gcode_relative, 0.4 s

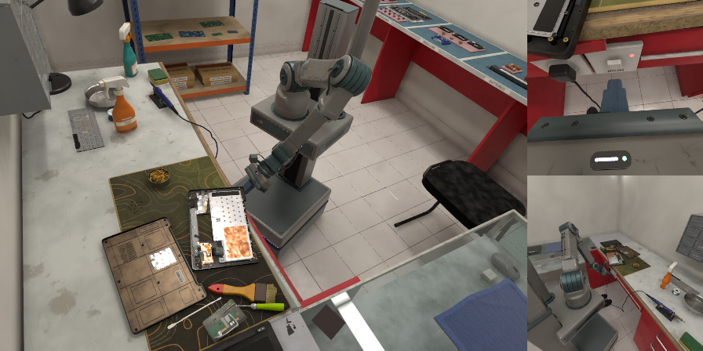R 477 109 691, 65 -27 -71, -39 -92 -1, 0. Base. Camera 1114 617 1615, -59 -39 -71, -64 76 12

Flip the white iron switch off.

G91 G1 X21.8 Y-9.4 Z-1.2
